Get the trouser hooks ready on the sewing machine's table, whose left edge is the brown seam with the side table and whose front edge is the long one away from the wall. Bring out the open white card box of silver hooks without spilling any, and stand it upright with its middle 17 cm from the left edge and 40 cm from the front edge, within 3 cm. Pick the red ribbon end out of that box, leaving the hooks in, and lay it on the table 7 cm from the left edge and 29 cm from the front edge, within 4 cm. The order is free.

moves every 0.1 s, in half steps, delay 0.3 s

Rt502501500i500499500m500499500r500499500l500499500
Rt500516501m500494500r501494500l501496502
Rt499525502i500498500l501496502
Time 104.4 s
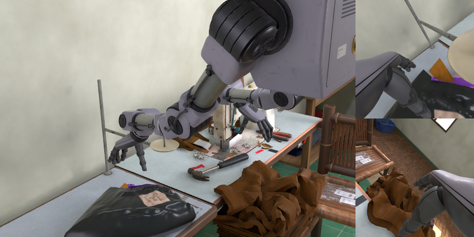C521 R573677648498600505592504462096t515488623i526605624m505606625r484606622l460602603e587613584 L455679595500600500578500437096t515512623i526395624m505394625r484394622l460398603e504602508

Rt499543501i500495501m500495500
Rt500536499
Rt502532497
Rt502522495
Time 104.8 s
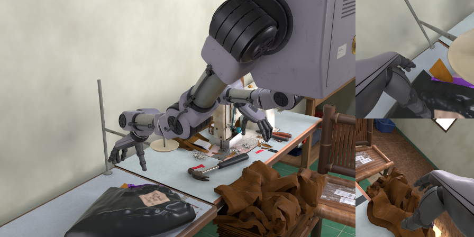C521 R573677648498600505592504462074t514512625i526602625m505601625r484600622l461598605e587613584 L455679595500600500578500437096t515512623i526395624m505394625r484394622l460398603e504602508

hold
Rt501507498
hold
hold
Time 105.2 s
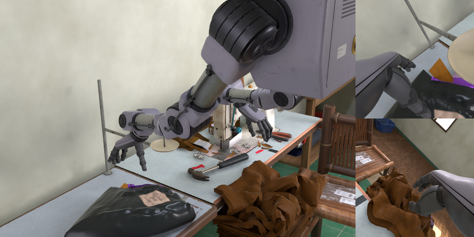C521 R573677648498600505592504462038t516547621i525599626m505600625r484600622l461598605e587613584 L455679595500600500578500437096t515512623i526395624m505394625r484394622l460398603e504602508

hold
R514502508502492504500 L481472511506498506500
R528506519502484508500 L462444523513496511500
R553512530503476514500 L454426528516496512500
R566514537505472518500 L456426524516494512500
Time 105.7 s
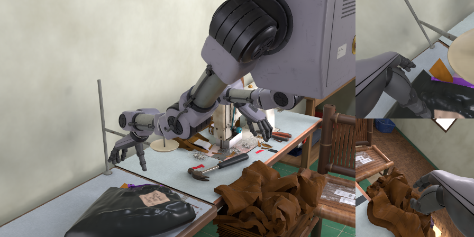C521 R574677649497600506593505464036t517549621i525599626m505600625r484600622l461598605e588613584 L454677596499600501578502438096t515512623i526395624m505394625r484394622l460398603e504602508

R583516539503468519500 L457424521517494514500
R585516538503466519500 L460426519515494515500
R582514533503466519500 L459422518514496513500
R574514528503466519500 L463420516514496513500
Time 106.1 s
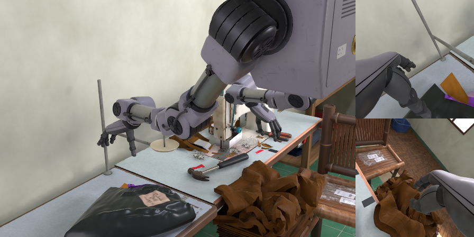C521 R586680656485599506597516482036t517549621i525599626m505600625r484600622l461598605e604613585 L444662601489599512580516442096t515512623i526395624m505394625r484394622l460398603e504602508

R567512523501466518500 L465422510517494514500
R563512520501466518500 L466420509517494514500
R554510516502466517500 L467418507514494513500
R548510513504466516500 L468414504515496515500
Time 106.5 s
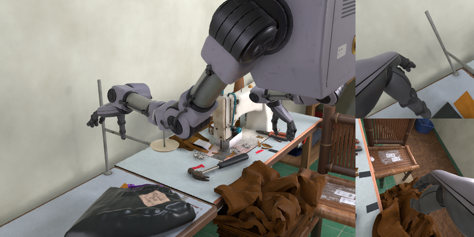C521 R601683662471596502595529507036t517549621i525599626m505600625r484600622l461598605e623608586 L436645605479595522579530447096t515512623i526395624m505394625r484394622l460398603e504602508

R540508510504468516500 L471416502517496514500
R539508508506466515500 L474416498516494512500
R533508507509466516500 L475414496516494512500
R532508505510466515500 L478420494514494513500
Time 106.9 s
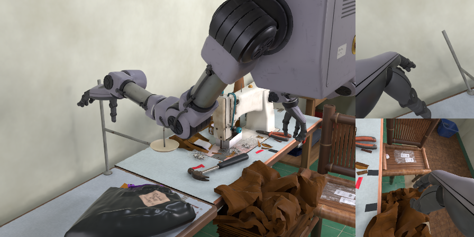C521 R611685665460591495587540529036t517549621i525599626m505600625r484600622l461598605e636602587 L429628606469590531577543453096t515512623i526395624m505394625r484394622l460398603e504602508

R529508503511466512500 L486452496508496510500
R527506503514468508500 L496482500
R523506501515468507500 L500498500
R522506499517468507500
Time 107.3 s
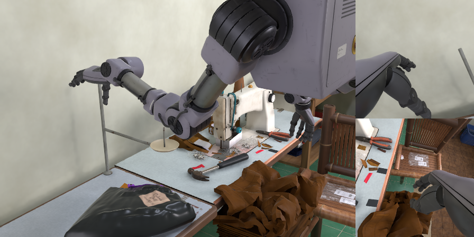C521 R617687666453587489572546553036t517549621i525599626m505600625r484600622l461598605e645596587 L424612605461584538575553461096t515512623i526395624m505394625r484394622l460398603e504602508

R521506497519468506500
R521504497521468505500
R519504494521470505500
R519504492522470502500
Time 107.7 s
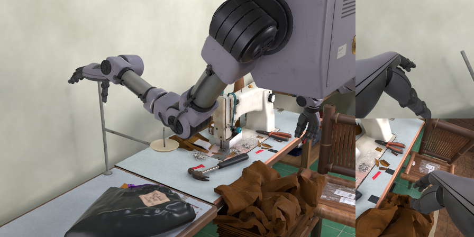C521 R621688666451586488555541573036t517549621i525599626m505600625r484600622l461598605e650593585 L424612605461584538575553461096t515512623i526395624m505394625r484394622l460398603e504602508

R519504489523470501500
R518502488525470500500
R517500486524472498500
R515500485524472498500
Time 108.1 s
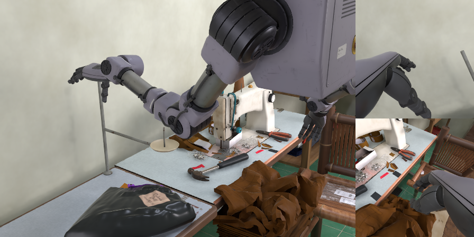C521 R625689665452587491536529589036t517549621i525599626m505600625r484600622l461598605e655592582 L424612605461584538575553461096t515512623i526395624m505394625r484394622l460398603e504602508

R515498482524472498500
R514498479526474497500
R512496475526474497500
R511496471526474497500
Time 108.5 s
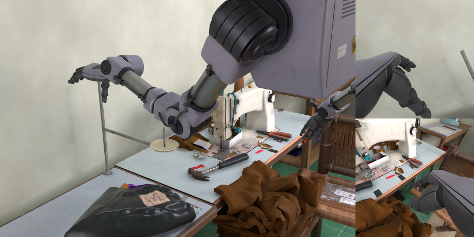C521 R629688662454589496516512598036t517549621i525599626m505600625r484600622l461598605e658590578 L424612605461584538575553461096t515512623i526395624m505394625r484394622l460398603e504602508

R511494469528474496500e518490479
R509492466529474495500e520490478
R508490464529476495500
R507488459528476494500
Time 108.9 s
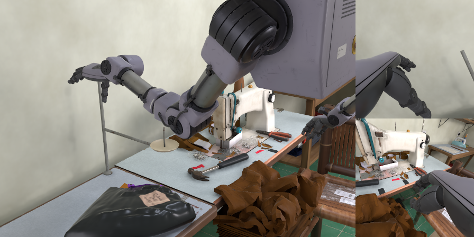C521 R632687657456590505497493600036t517549621i525599626m505600625r484600622l461598605e662589573 L424612605461584538575553461096t515512623i526395624m505394625r484394622l460398603e504602508

R505486454527478495500
R502484453529478495500
R502482449529478495500
R502480444531480494500
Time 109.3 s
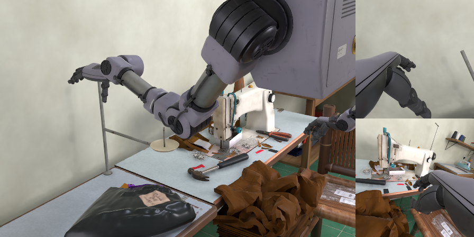C521 R634685649458589517480473594036t517549621i525599626m505600625r484600622l461598605e666587568 L424612605461584538575553461096t515512623i526395624m505394625r484394622l460398603e504602508

R502476442533484493500
R500474438535486492500
R500474434534488491500
R500474434532492487500
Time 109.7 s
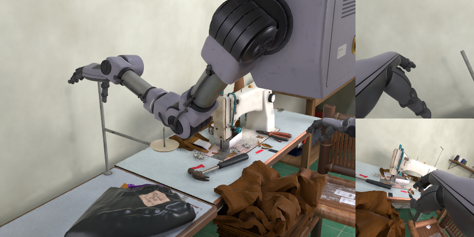C521 R634681639458585531466454582036t517549621i525599626m505600625r484600622l461598605e670585561 L424612605461584538575553461096t515512623i526395624m505394625r484394622l460398603e504602508

R499478444525498487500
R499486460518500490500
R498494480509500495500
hold
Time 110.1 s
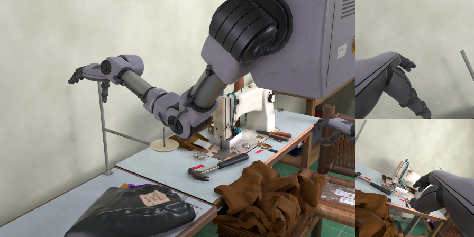C521 R635675627464580548457440568036t517549621i525599626m505600625r484600622l461598605e674580553 L424612605461584538575553461096t515512623i526395624m505394625r484394622l460398603e504602508

hold
hold
hold
B501495503
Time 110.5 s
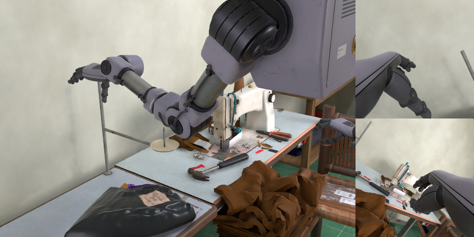C521 R635674624465579551456438565036t517549621i525599626m505600625r484600622l461598605e675580550 L424612605460584538575553461096t515512623i526395624m505394625r484394622l460398603e504602508

B503486508
B505475515
B506466521
R501498502 B508457527
B510449531
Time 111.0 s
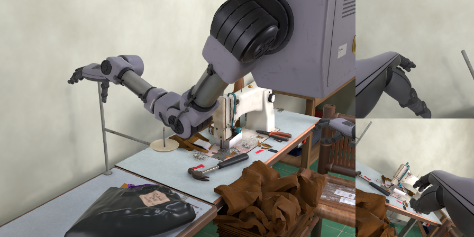C521 R635675628464579550455438565036t517549621i525599626m505600625r484600622l461598605e676580557 L424612606460584537576553462096t515512623i526395624m505394625r484394622l460398603e506602511

B513441535
B514436538
B515433541
B515430544
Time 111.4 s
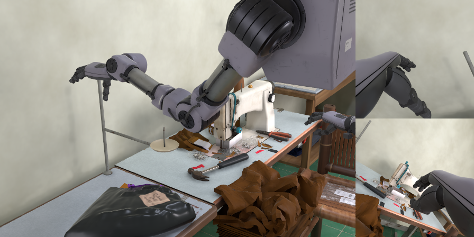C521 R632674649461579547450438561036t517549621i525599626m505600625r484600622l461598605e679580584 L424612610457584534578553468096t515512623i526395624m505394625r484394622l460398603e514602524

B515429544
B515430543
B515433541
L497500499500500500500 B513438538
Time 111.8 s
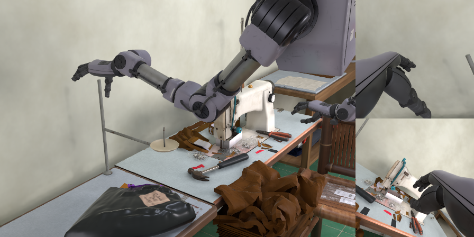C521 R625674681455579542443438555036t517549621i525599626m505600625r484600622l461598605e680580623 L423612618453584529582553478096t515512623i526395624m505394625r484394622l460398603e523602543

L498500496 B512442536
B511449531
B509456527
B507465521
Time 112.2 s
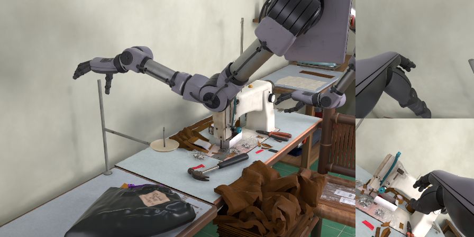C521 R615674712451579537437438548036t517549621i525599626m505600625r484600622l461598605e676580659 L422612625450584523584553487096t515512623i526395624m505394625r484394622l460398603e529602561

B505475515
B503486508
hold
hold
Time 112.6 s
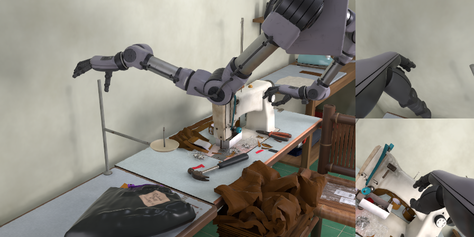C521 R607674730448579533434438543036t517549621i525599626m505600625r484600622l461598605e672580679 L420612630449584520584553493096t515512623i526395624m505394625r484394622l460398603e532602572

hold
hold
hold
R500502500 L500502500
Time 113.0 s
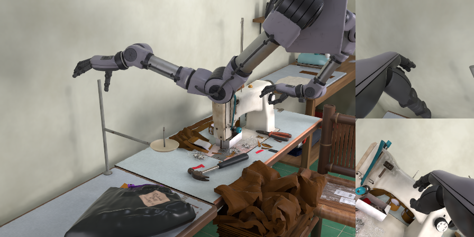C521 R606674732448579533433438542036t517549621i525599626m505600625r484600622l461598605e672580680 L420612630449584519585553494096t515512623i526395624m505394625r484394622l460398603e532602573

R500512500e500512500 L500512500e500512500
R500528500e500528500 L500530500e500530500
R500544500e499546498 L500546500e500542500
R500554500e497558490 L500554500e502546499
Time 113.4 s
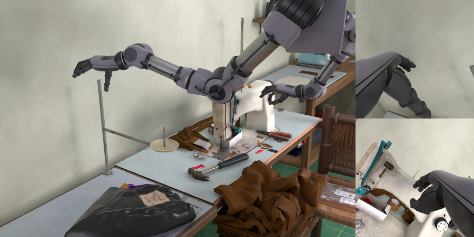C521 R606675732448579533434438542036t517549621i525599626m505600625r484600622l461598605e671581680 L420612630449584519584553494096t515512623i526395624m505394625r484394622l460398603e532603573

R500552500e496556493 L500550500e502546499
R500546500e499546498 L499544498e500544500
R503542501e501540502 L500540500e500544500
R500544500e500544500 L500544500e500546500
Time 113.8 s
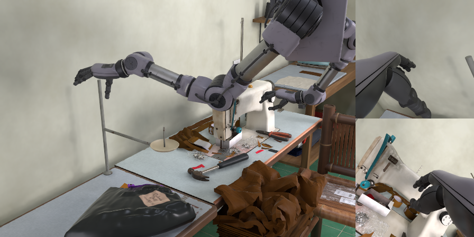C521 R606684732448579533434438542036t517549621i525599626m505600625r484600622l461598605e671591679 L420622630449584519585553494096t515512623i526395624m505394625r484394622l460398603e532612573

R499542498e501542502 L500542500e500544500
R500534500e503530510 L500532500e498542501
R500518500e504514511 L500518500e499528503
hold
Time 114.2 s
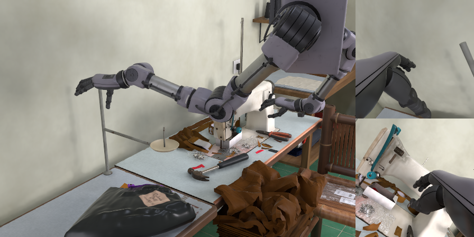C521 R606693732448579533434438542036t517549621i525599626m505600625r484600622l461598605e671600679 L420631630449584519585553494096t515512623i526395624m505394625r484394622l460398603e532621573

hold
hold
L500502500
R500502500
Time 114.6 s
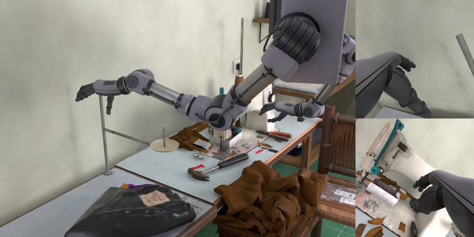C521 R606697732448579533434438542036t517549621i525599626m505600625r484600622l461598605e672602681 L420634630449584519584553494096t515512623i526395624m505394625r484394622l460398603e532624573

R485514493499500498500
R465528482498500496500
R453536476497500495500
R453540476497500495500
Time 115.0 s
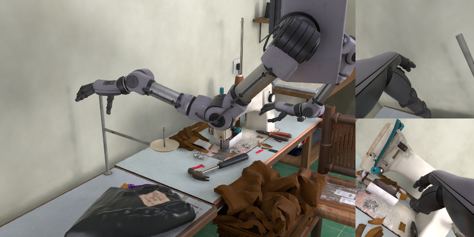C521 R606697732448579533433439542036t517549621i525599626m505600625r484600622l461598605e671603680 L420634630449584519585553494096t515512623i526395624m505394625r484394622l460398603e532624573

R455540477497500495500
R454538475497500495500
R454538475496500493500
R454538475
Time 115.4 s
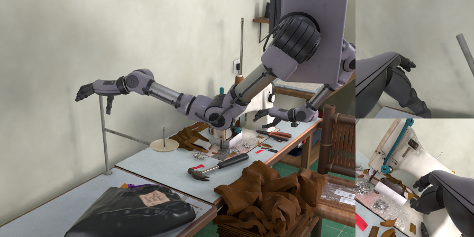C521 R597705727451581531432441543036t517549621i525599626m505600625r484600622l461598605e668612674 L420634630449584519584553494096t515512623i526395624m505394625r484394622l460398603e532624573

R468526483496500497500
hold
R500502500499500498500
hold
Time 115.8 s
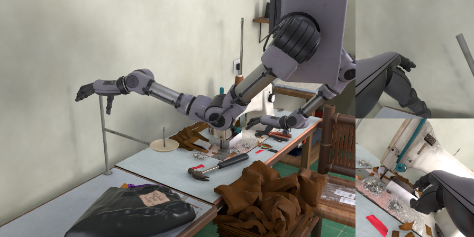C521 R587713722453583530430445545036t517549621i525599626m505600625r484600622l461598605e663620669 L420634630449584519584553494096t515512623i526395624m505394625r484394622l460398603e532624573

R500500500
R498500501
R488502511
R472508520
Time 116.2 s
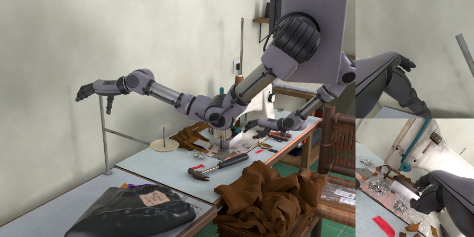C521 R587713721454584529429446545036t517549621i525599626m505600625r484600622l461598605e663620669 L420634630449584519585553494096t515512623i526395624m505394625r484394622l460398603e532624573

R462512526
R461514524
R465516524
R470516521
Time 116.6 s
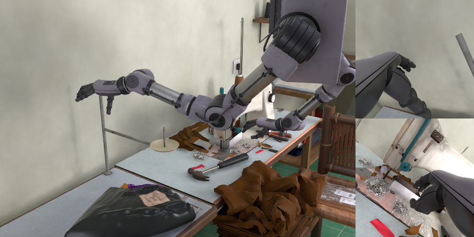C521 R583714724454584529429445545036t517549621i525599626m505600625r484600622l461598605e659623670 L420634630449584519585553494096t515512623i526395624m505394625r484394622l460398603e532624573

R476518518
R482518512
R486520508
R489518506
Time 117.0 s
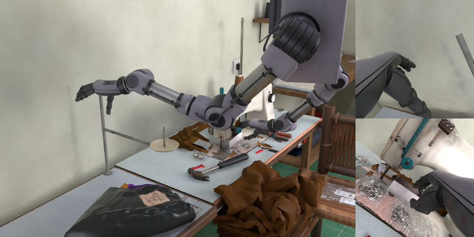C521 R576717728454584529429446545036t517549621i525599626m505600625r484600622l461598605e652628670 L420634630449584519584553494096t515512623i526395624m505394625r484394622l460398603e532624573

R493512504
R498506501
hold
hold
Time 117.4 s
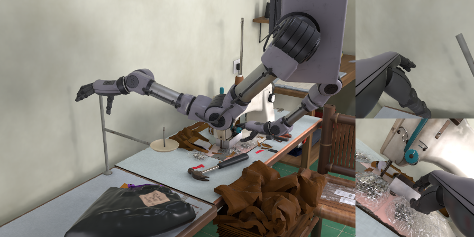C521 R573721730454584529429446545035t517549621i525599626m505600625r484600622l461598605e647632669 L420634630449584519584553494096t515512623i526395624m505394625r484394622l460398603e532624573

hold
hold
hold
hold
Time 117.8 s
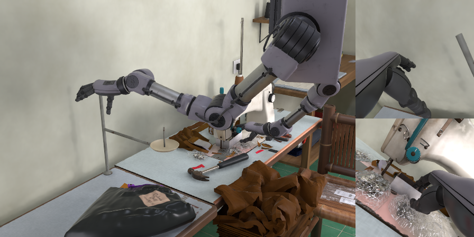C521 R573722730454584529429446545035t517549621i525599626m505600625r484600622l461598605e647632669 L420634630449584519585553494096t515512623i526395624m505394625r484394622l460398603e532624573

hold
hold
hold
hold
